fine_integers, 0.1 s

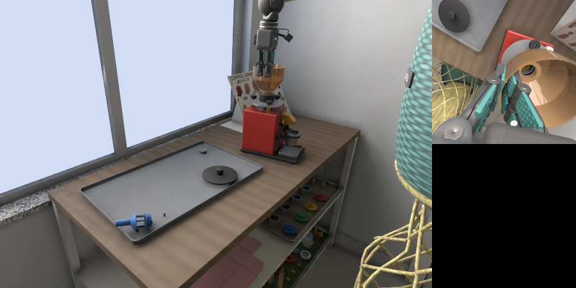R 589 -433 1126, 2 0 -100, -6 -100 0, 7. Base. Camera 301 628 1327, 38 -83 -42, -91 -42 1
58861,-43292,112577,31378,-972,264,651,0,0,0

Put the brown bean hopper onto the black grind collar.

58797,-43179,112334,31355,-971,269,0,3,4,0
